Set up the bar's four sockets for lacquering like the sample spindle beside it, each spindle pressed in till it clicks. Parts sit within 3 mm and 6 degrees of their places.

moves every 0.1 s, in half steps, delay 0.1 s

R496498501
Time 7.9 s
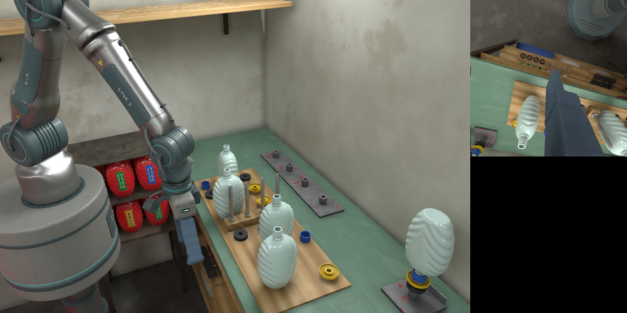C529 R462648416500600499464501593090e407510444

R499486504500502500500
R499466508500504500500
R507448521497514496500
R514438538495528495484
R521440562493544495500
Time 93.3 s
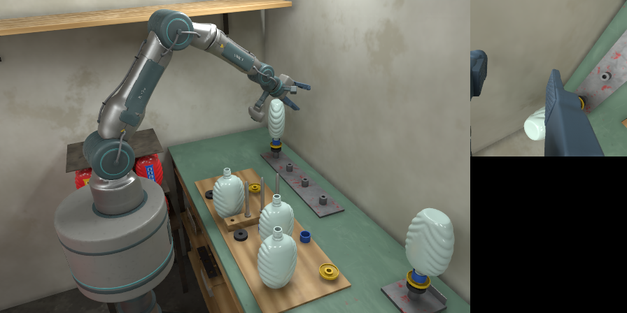C529 R555633594555573541433568470076e450540519

R444494560523530559500
R437492570523528559500
R434490576521526562500
R431492581519522562500
R429494583516518558500
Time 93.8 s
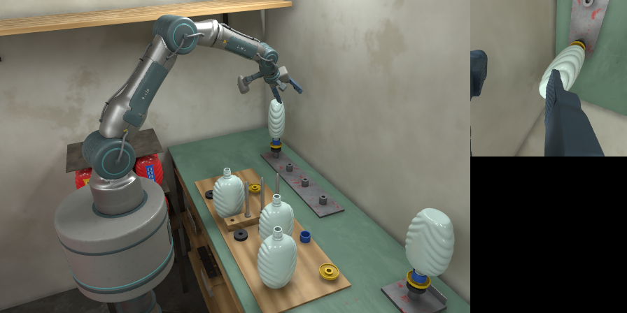C529 R540632613523586545403525501076e453546526

R440500573513514547500
R459508554508508529500
R478512531504504516500
hold
hold
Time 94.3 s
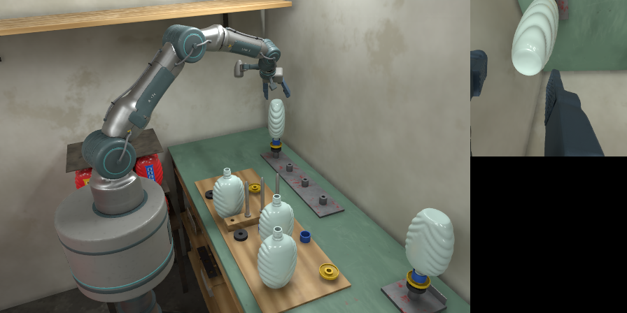C529 R531634625505587549401500510076e457553533

hold
hold
R501510506502502500500
R502526512502504500500
R503538518502504500500
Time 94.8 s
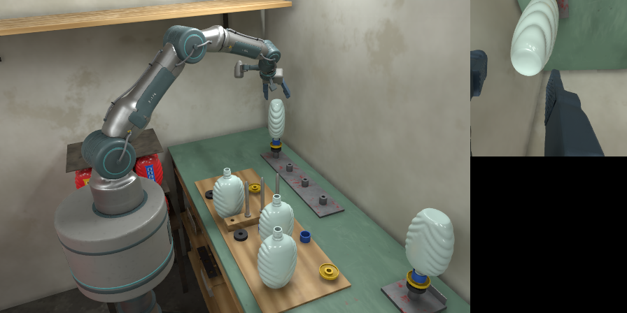C529 R531638627506586550401500512076e457555534

R503540520
R501532518
R500524514500500498460
R503510506500502498460
R506502499500500500460
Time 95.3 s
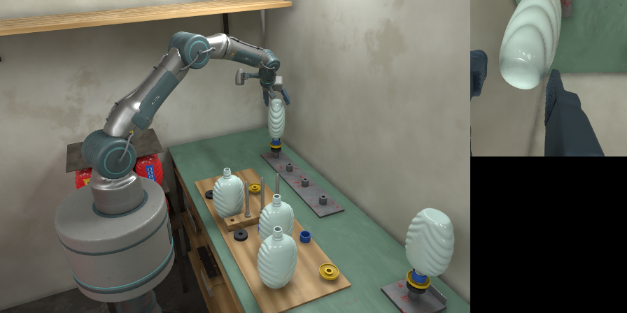C529 R532645632507586550401500513072e459560538

R505496495500500500460
R503498495500500500490
R501498496500500500490
R499498496502500498490
hold
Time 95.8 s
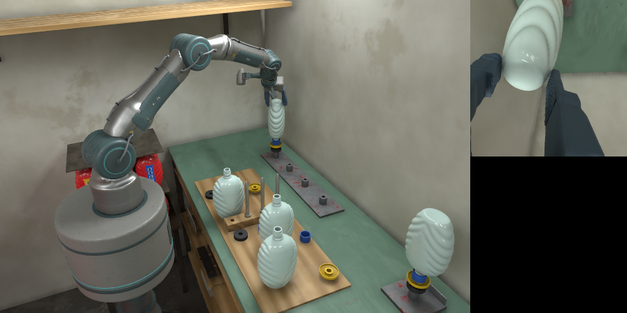C529 R533644631506586550401499513061e460561538

R500498498500500498500
hold
hold
hold
R499498494502494498500
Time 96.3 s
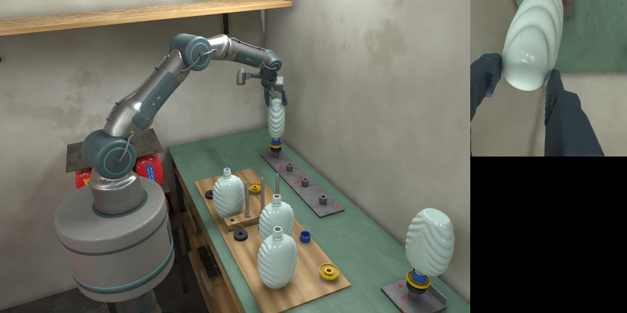C529 R533644631506586550401499513061e460561538

R497498492502488498500
R497498492500482498500
R497498490500476498500
R497498490500472498500
R496498488502472498500
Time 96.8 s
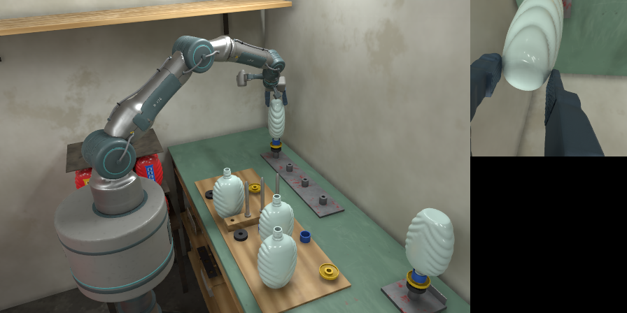C529 R532644630497586551400499495061e463563537

R498498488502472498500
R498498488500472498500
R499498490500472498500
R499498490499474496500
R499498490502478498500
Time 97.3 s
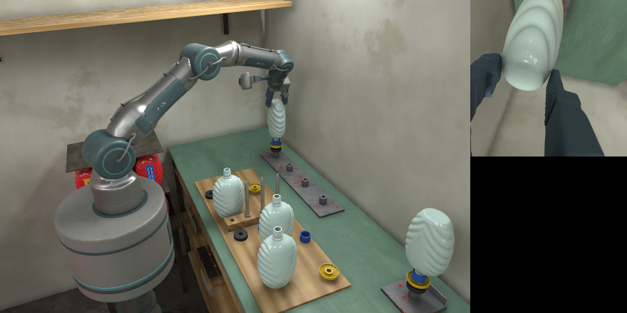C529 R532645628484586548405499469061e468570538

R499496492502484498500
hold
hold
hold
hold
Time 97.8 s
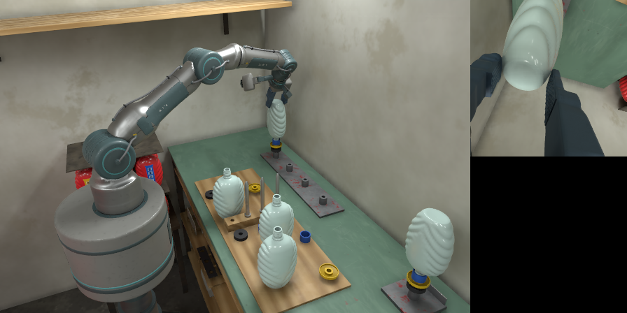C529 R532645627482586547407499464061e469572538

R500496498
hold
hold
R498496498502500498515
hold
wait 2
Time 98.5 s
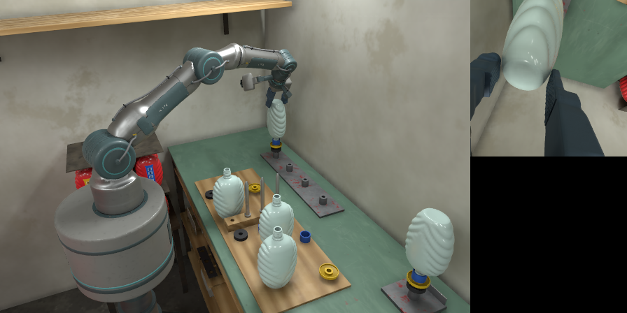C529 R532645627482586547407500464076e469572538

hold
R495494495
R495488491
R496482486
R503470479
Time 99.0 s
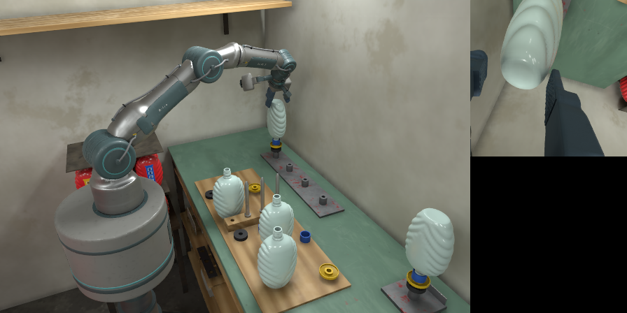C529 R531643627482586547407501464076e468570537

R508452471
R507438461
R501438449498500502500
R492450432494500503500
R482464414492500503500
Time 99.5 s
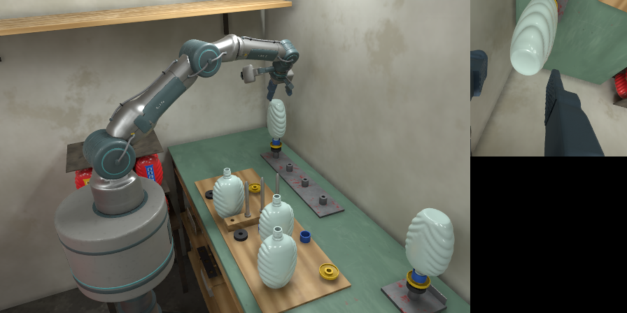C529 R533631618482586547407499465076e467562531

R471480397490500499490
R466494388490498497500
R464504388487494494478
R466514390487492492500
R466522392486490490488
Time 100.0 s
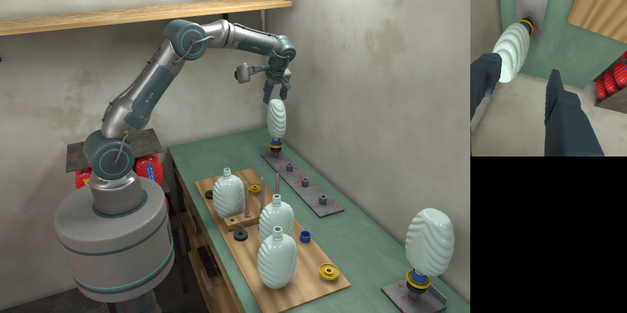C529 R525629591483591539407499463053e456543517

R468526389486486488500
R468528389486484488489
R470532391486482486500
R470534391486478486500
R470536391486476486500
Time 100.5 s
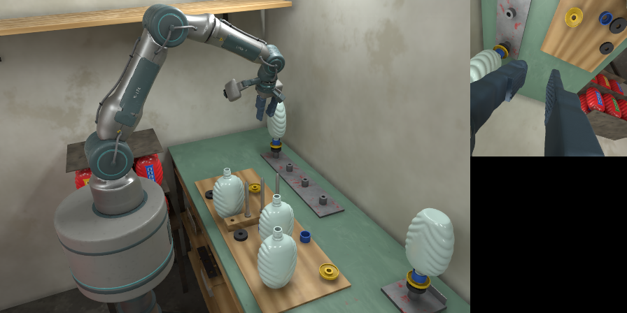C529 R516637561490596526414505448030e446533506

R471536393484476486500
R471538393484474486500
R473540395484472488497
R473542395484470488500
R473544395484470490500
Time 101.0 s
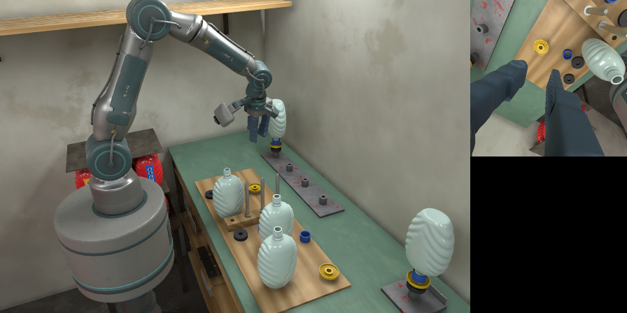C529 R509648534496599513430506429027e438528498

R473546397484470490500
R476550402485472492500
R477552410487474494500
R482550428491478495500
R489542449493486497500
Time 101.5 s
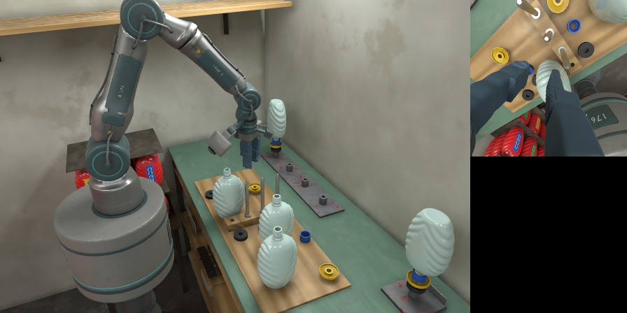C529 R503659512500600503448502415027e438527493

R494528473
R496512488
hold
hold
hold
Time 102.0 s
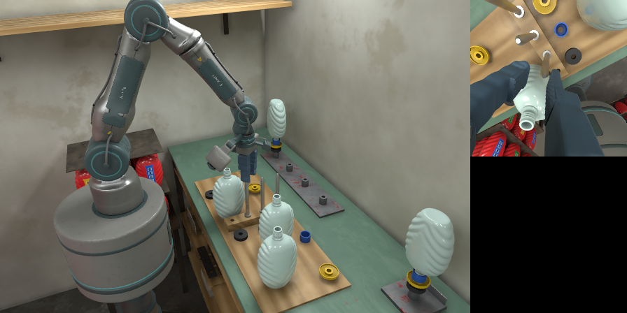C529 R502665507500600501451501413027e440528492

hold
hold
R498500502
hold
hold
hold
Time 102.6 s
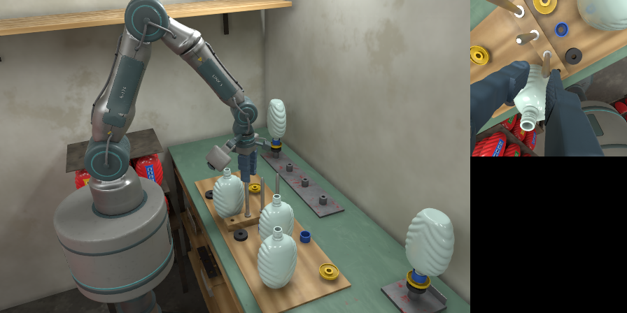C529 R502665507500600501451501413027e440528493

R493514497
R491534495498500500500
R491556495
R496570499
R498578498
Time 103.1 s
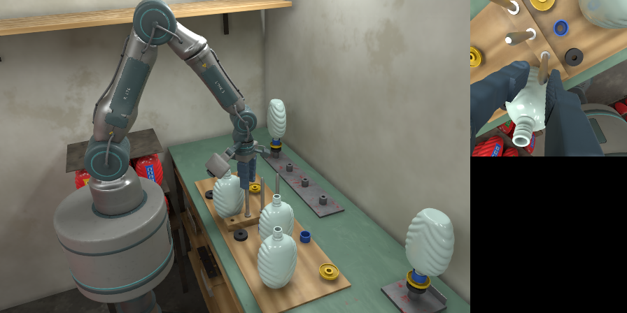C529 R501678506500600500452500413027e448532494

R498576498
R498564498
R498550498
R498536498
R498526500500500498473
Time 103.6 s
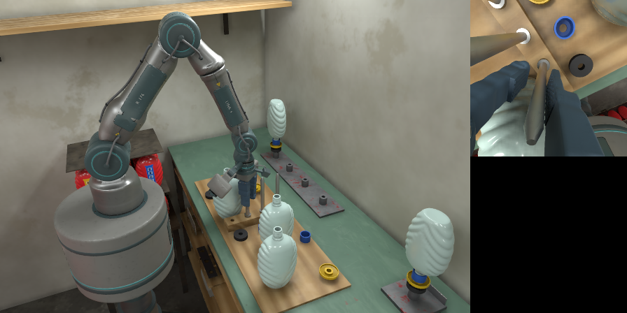C529 R501692506500600500452500412027e461541497

R500512502
R501502504
hold
hold
hold
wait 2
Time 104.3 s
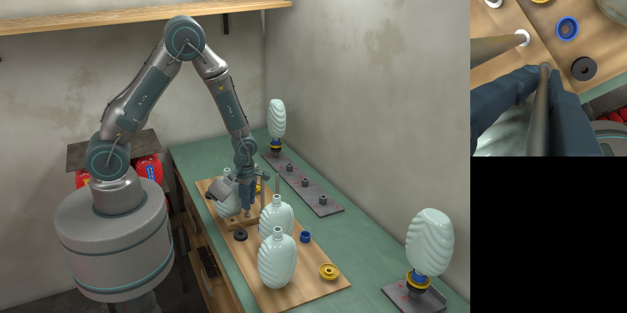C529 R502694507501600500452501412013e462542498

hold
hold
hold
R496494499
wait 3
R496480501
R496462501
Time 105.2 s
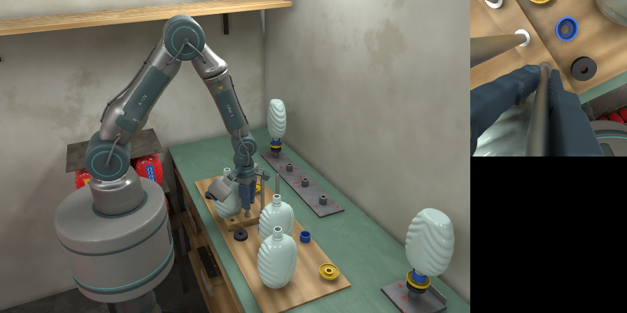C529 R502691507501600500452500413013e461541497

R496446499
R496440501
R497436505500502502500
R502434514501504504500
R507434535499510506500
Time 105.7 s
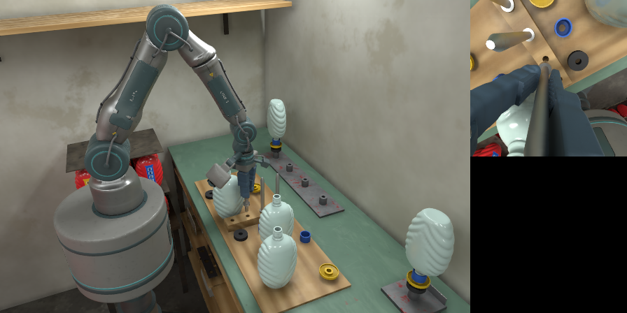C529 R501678508500600500450500413013e450533495

R514436557497516508500
R523446579495518509500
R529458593495520511500
R537472602493520509500
R541480601495520507500
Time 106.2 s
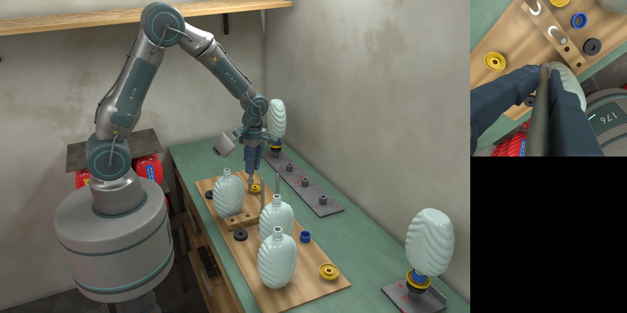C529 R508666528491599495437491423013e450535504

R545490601495518505500
R548494598496516503500
R553502600498512500500
R554506597500512498500
R556512595501510496500
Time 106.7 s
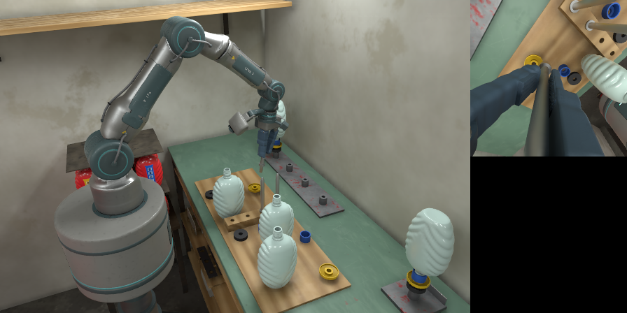C529 R522666553488599492427485433013e460548519

R558514593503508493500
R560518593505506491500
R562520592505504489500
R563526590507502489500
R565530588508502489500
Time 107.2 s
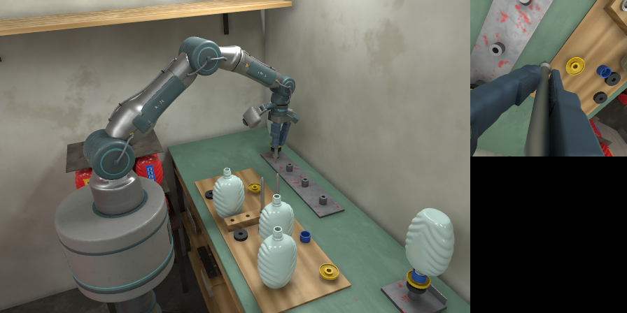C529 R538671578494600494423491437013e470567532

R562534582510500486500
R557534575508500487500
R540530557507498491500
R527526535505498495500
R514514514
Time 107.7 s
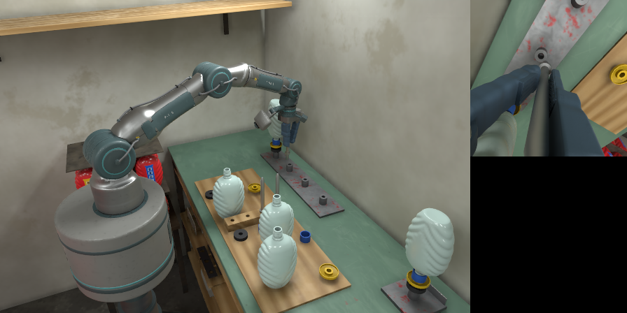C529 R550680595501600499423500437013e476587541

hold
hold
hold
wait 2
R499496494
R499496494
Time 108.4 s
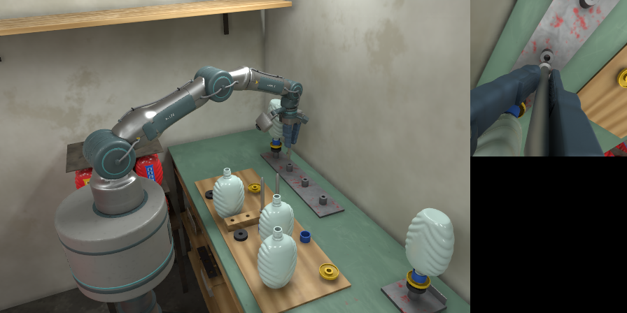C529 R551681596501600500423501437013e476588541

hold
R499496496
hold
hold
R501500492
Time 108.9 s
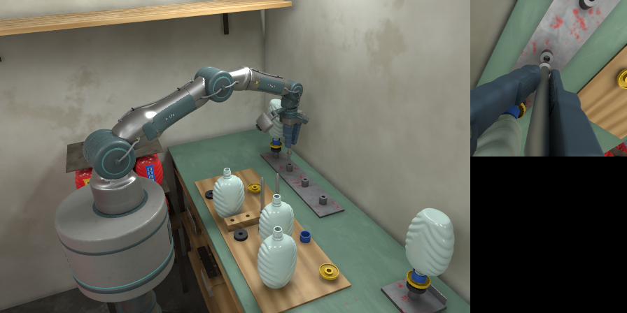C529 R551681595501600500423501436013e476589541

R503504490
R503510490
R501510494
R499506496
hold
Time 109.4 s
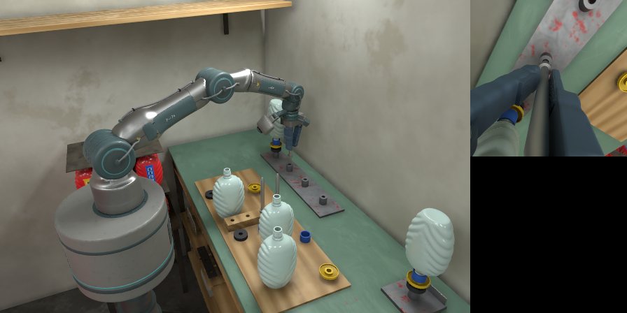C529 R552684594501600500423501436013e477590540

hold
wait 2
R497494496
R495494497
hold
hold
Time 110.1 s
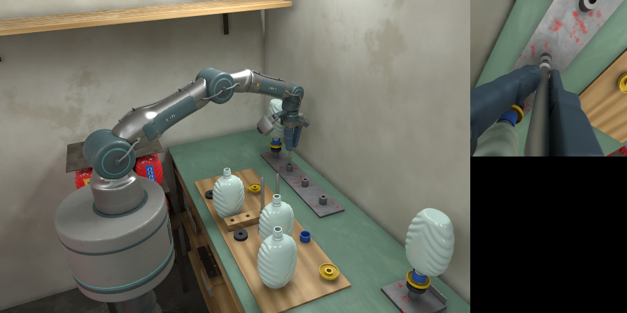C529 R552684594501600500423501436013e477590540

hold
R499496496
R499500496
R499504496
R498506498
R498506498
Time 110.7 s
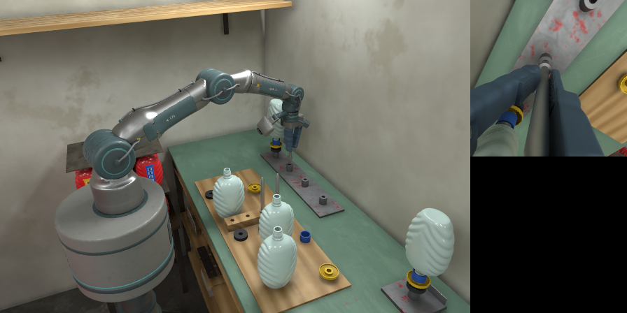C529 R552685594501600500423501436013e477591540

R497508496
R497508496
R499508496
R499508496
R499508496
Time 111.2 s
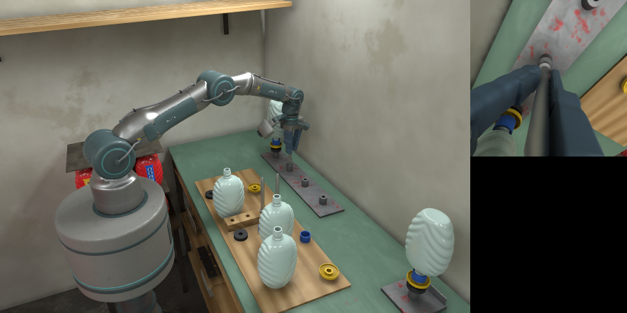C529 R552688594501600500423501436013e478592541

R499508496
R499508496
R499508496
R499508496
R499508496
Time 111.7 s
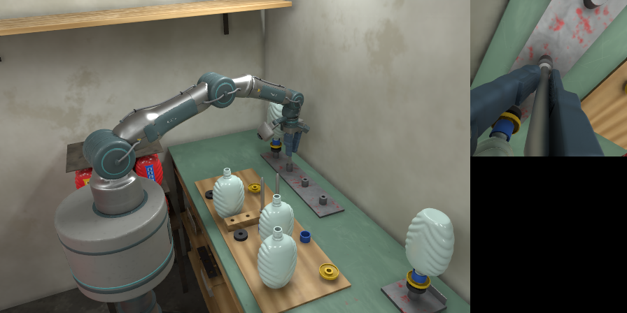C529 R552691594501600500423501436013e478594541

R499510496
R499510496
R499510496
R499512496
R499516496
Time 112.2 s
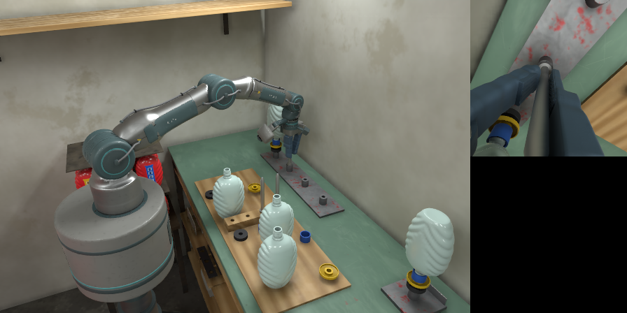C529 R552693594501600500423501436013e478596541

R499520496
R499526496
R499530496
R499534496
R499540496
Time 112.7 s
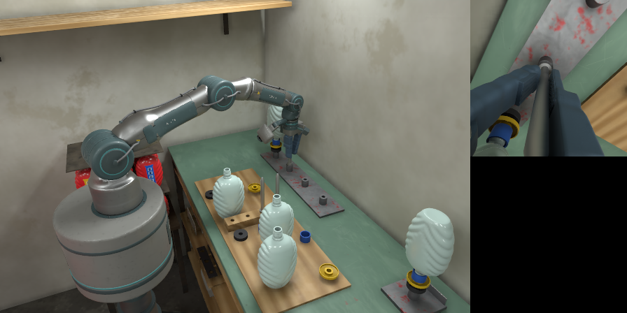C529 R551694594501600500423501436013e479597542

R501542496
R501544496
R501544496
R500498498500500500500
hold
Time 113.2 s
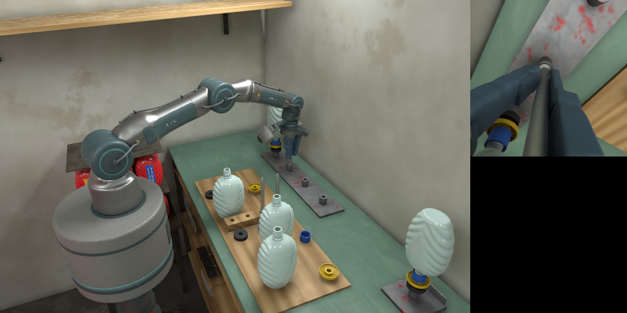C529 R552695594501600500423500437013e479598542

hold
hold
hold
hold
R501498494
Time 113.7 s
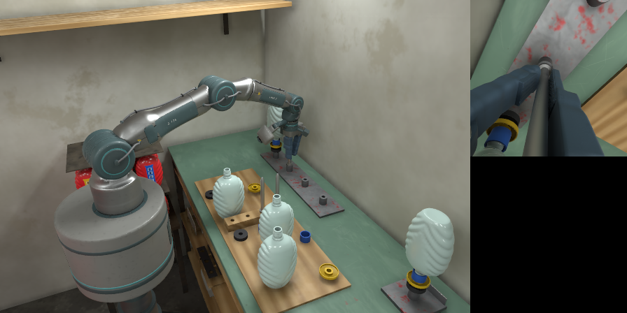C529 R552695594501600500423500436013e479597541

R501498494500500498500
hold
hold
R497496496500500500500
hold
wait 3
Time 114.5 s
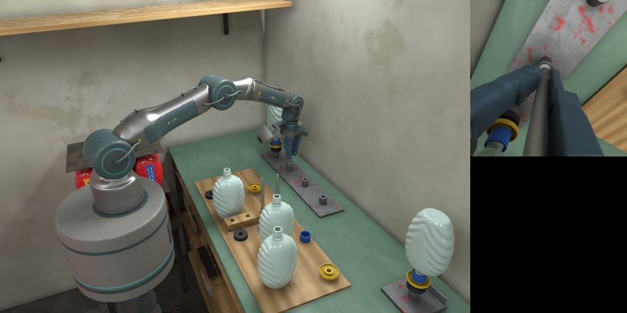C529 R552695594501600500423500436013e478596541

hold
hold
hold
R497496496500500500515
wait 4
R497498496
R497496492
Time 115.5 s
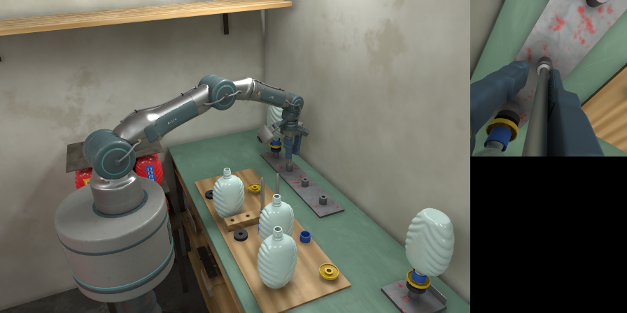C529 R552695594501600500423500436028e478596541

R500490488
R502480488
R508464483
R511446476
R505438467
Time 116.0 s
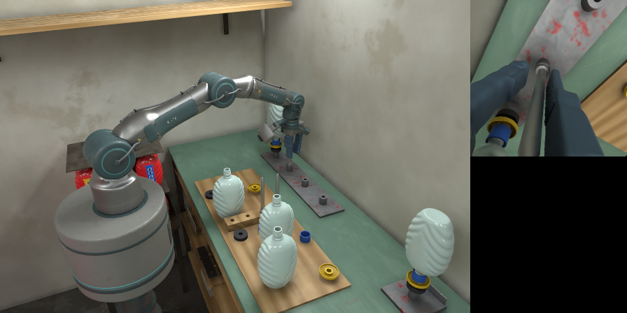C529 R553690591501600500423500437028e479591539

R490438457499500504500
R466444444497500508500
R444446435498498512512
R424452432500494514500
R412460432502492516522
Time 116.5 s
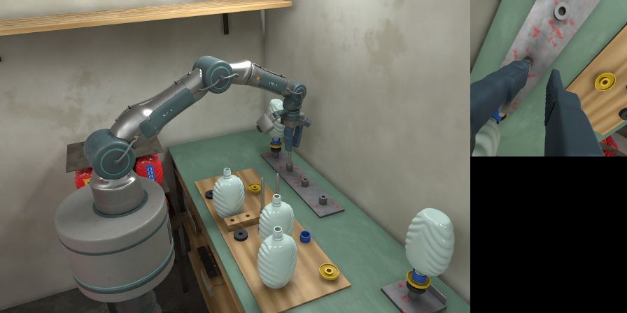C529 R546676579495600499424495436028e473571531

R406470437506490513500
R403476441510488513513
R399484446512486512500
R396490448512486512500
R394500452514486510500
